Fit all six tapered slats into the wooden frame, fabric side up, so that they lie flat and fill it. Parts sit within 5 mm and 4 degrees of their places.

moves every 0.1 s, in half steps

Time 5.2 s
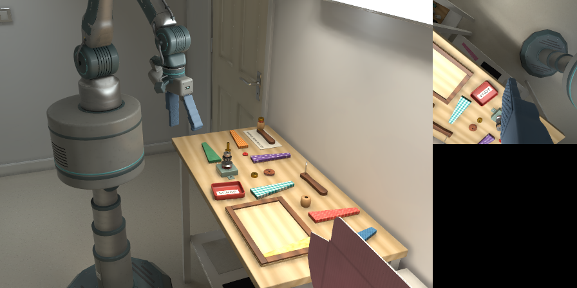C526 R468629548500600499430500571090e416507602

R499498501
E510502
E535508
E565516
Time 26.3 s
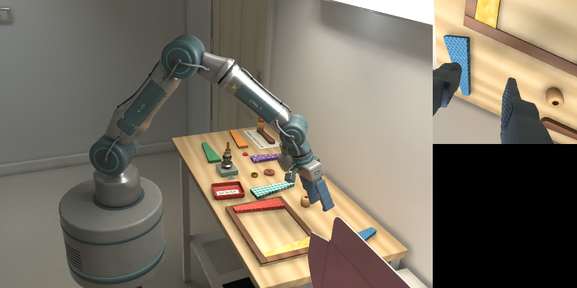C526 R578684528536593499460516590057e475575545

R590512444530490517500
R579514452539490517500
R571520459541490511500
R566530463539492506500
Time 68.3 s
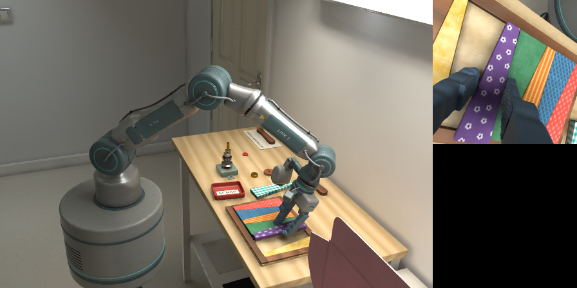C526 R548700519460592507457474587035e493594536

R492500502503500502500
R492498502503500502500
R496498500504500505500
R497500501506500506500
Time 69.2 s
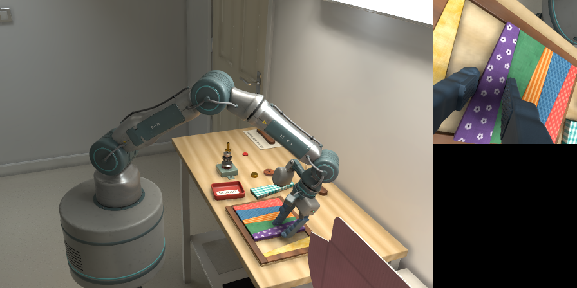C526 R548700519457589512459469585035e495597535

R497498501500500500509
hold
R496496500
hold
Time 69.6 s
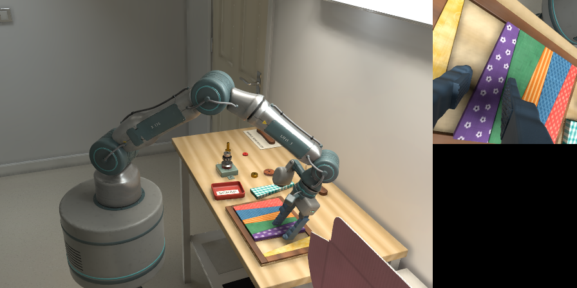C526 R547700519456589512459468585044e495597535

hold
hold
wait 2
R497476508
R498454518499500494500
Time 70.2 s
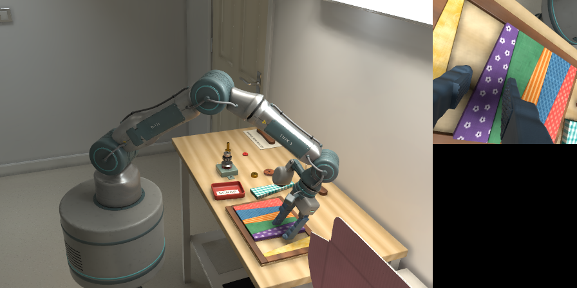C526 R547699519456589512459468585044e495597535

R502442542495502473500
R506444563493506451503
R507452574490508436500
R509466574489510430506
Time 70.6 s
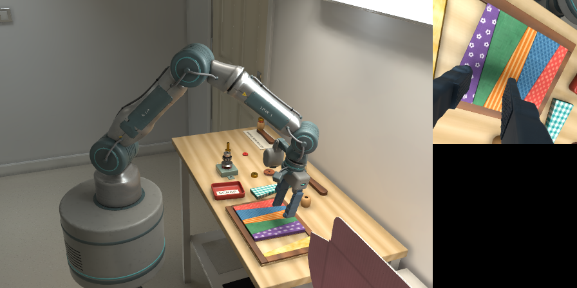C526 R549688531485599508454486588046e478577544

R510476584491510432500
R507478597495512439500
R503484613505512462500
R500494623516512485500
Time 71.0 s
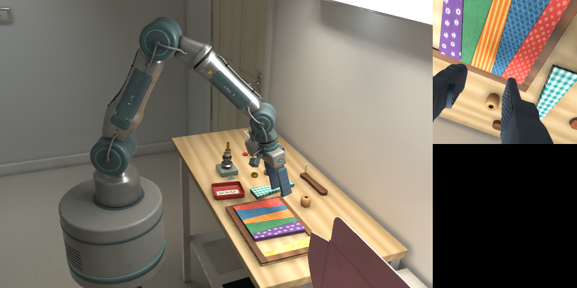C526 R550684551526596504461507592050e458564555

R501508627530510502500
R496516626541506506500
R497528612540504502500
R497538592533502496500
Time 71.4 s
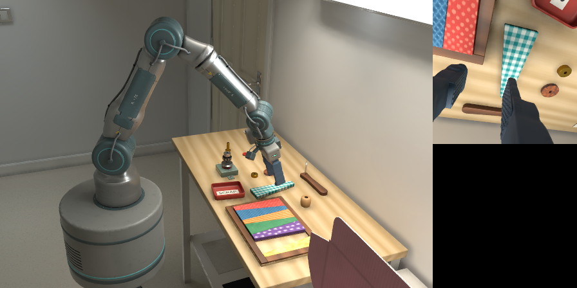C526 R550688576526593524466485593050e461566559

R499538560520502496500
R498530529
R499516510
hold
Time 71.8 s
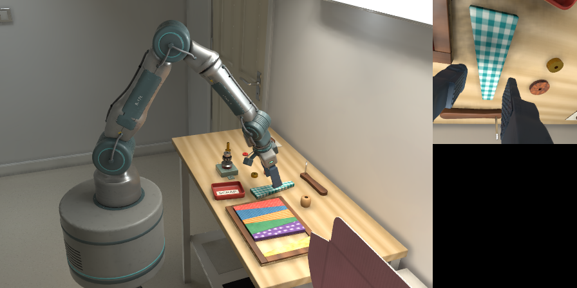C526 R550695585528591532467478592050e465568561

R498498500
hold
R498500500
R496510501500498500500
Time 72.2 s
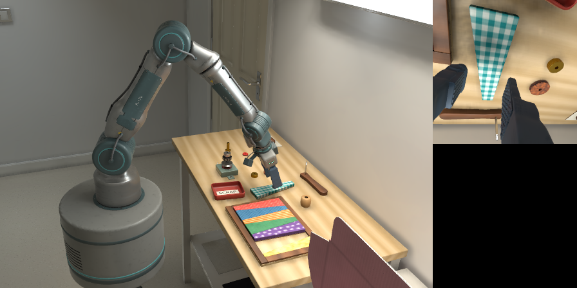C526 R550695585528591532467478592050e466568560

R494522500
R494530500
R494532498
R496524499
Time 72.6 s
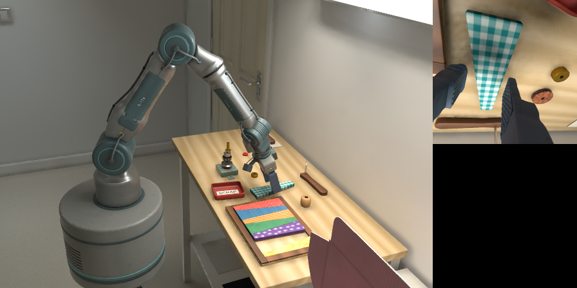C526 R550701585528591532466478591050e470571561

R496514499
hold
hold
hold
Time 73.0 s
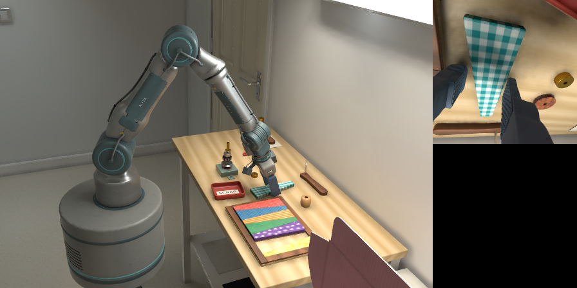C526 R549703584528591532466478591050e471571561

R498498501501500498486
hold
hold
hold
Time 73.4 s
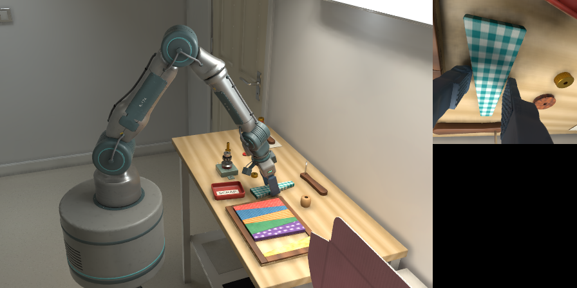C526 R549703585528590532466478591044e471571561

hold
hold
R498496499500500500491
hold
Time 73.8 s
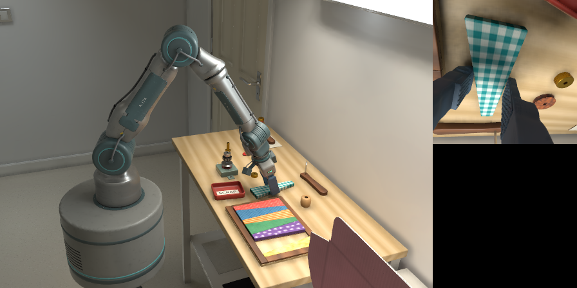C526 R549703585528590532466478591042e471571561

hold
hold
R498474493
R497450481498500499500
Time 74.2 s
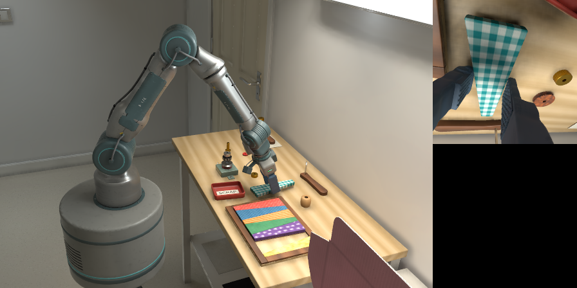C526 R550700584528590532466478591042e470571560

R497432448492502498500
R496430414483504495500
R497442387472508495500
R497458377464510494500
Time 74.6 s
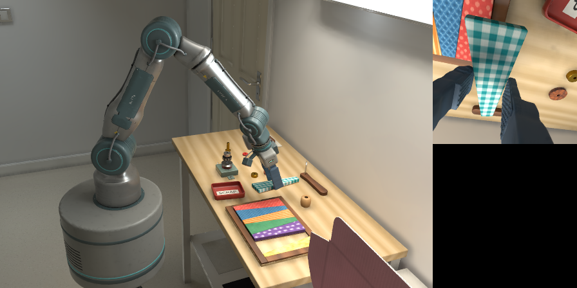C526 R549688568532592522468489594042e459565557

R499472371464508494500
R499480368470508495500
R496490369487506500500
R495500373505502504500
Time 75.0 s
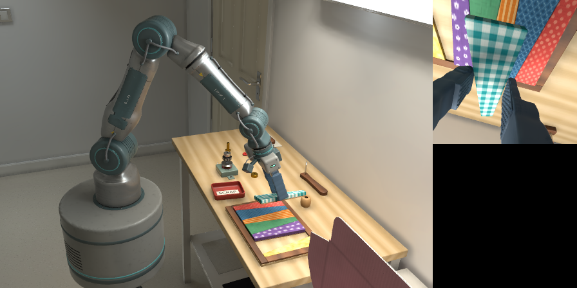C526 R549684541535594503473507596042e455563551

R493510377524498505500
R496516386536496504500
R497526399536496504500
R496536418530498504500
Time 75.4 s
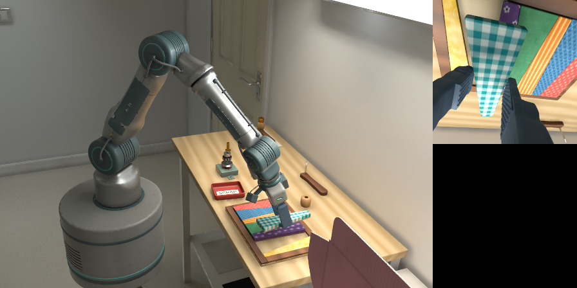C526 R549688517530592525471485594042e463570534

R496536450516498502500
R497530477504500499500
R497514493
hold
